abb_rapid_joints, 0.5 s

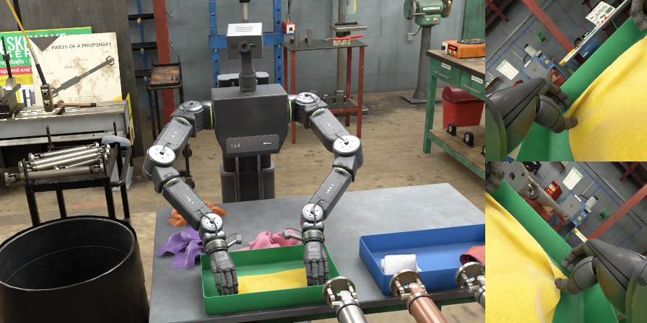R joints 79 28 -110 66 12 -26 93, 726 -147 851, 41 7 -91, 90 16 41, 22, tips 13 22 104, 17 57 105, 3 57 105, -11 57 102, -23 59 92. L joints 76 19 -104 63 15 -33 87, 726 75 852, 40 -6 -91, -90 16 -41, 23, tips 13 -22 104, 18 -57 105, 3 -57 105, -10 -57 102, -23 -59 92. Torso joints 708. Base. Camera 1973 -225 1735, -92 9 -37, 12 99 -4
T_ROB_R: MoveAbsJ [79.2,28.0,-110.1,66.1,11.9,-26.1,93.0], vmax, fine, tool0;
T_ROB_R: g_MoveTo 22.4;
T_ROB_R: Set_thumb [12.9,22.0,104.0];
T_ROB_R: Set_index [17.3,56.8,105.0];
T_ROB_R: Set_middle [3.0,57.0,105.2];
T_ROB_R: Set_ring [-10.7,56.8,101.8];
T_ROB_R: Set_little [-23.2,58.8,92.0];
T_ROB_L: MoveAbsJ [76.2,19.3,-104.4,62.6,15.0,-33.1,87.4], vmax, fine, tool0;
T_ROB_L: g_MoveTo 22.7;
T_ROB_L: Set_thumb [12.6,-21.7,104.3];
T_ROB_L: Set_index [17.6,-57.1,105.3];
T_ROB_L: Set_middle [3.4,-56.9,105.3];
T_ROB_L: Set_ring [-10.2,-56.7,102.2];
T_ROB_L: Set_little [-23.3,-58.8,91.7];
Set_torso [708.4];
Set_base [0.0,0.0,0.0];

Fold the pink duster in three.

T_ROB_R: MoveAbsJ [79.7,28.6,-107.7,66.2,9.2,-26.1,93.5], vmax, fine, tool0;
T_ROB_R: g_MoveTo 22.5;
T_ROB_R: Set_thumb [12.7,21.3,104.1];
T_ROB_R: Set_index [17.3,57.3,105.1];
T_ROB_R: Set_middle [3.0,57.1,105.2];
T_ROB_R: Set_ring [-10.7,57.0,101.8];
T_ROB_R: Set_little [-23.0,58.9,92.0];
T_ROB_L: MoveAbsJ [76.6,19.9,-102.3,62.9,11.7,-33.0,88.5], vmax, fine, tool0;
T_ROB_L: g_MoveTo 22.5;
T_ROB_L: Set_thumb [12.6,-22.0,104.3];
T_ROB_L: Set_index [17.6,-57.3,105.3];
T_ROB_L: Set_middle [3.4,-56.5,104.7];
T_ROB_L: Set_ring [-10.2,-56.5,101.9];
T_ROB_L: Set_little [-23.0,-58.9,92.0];
Set_base [0.1,-0.1,0.0];
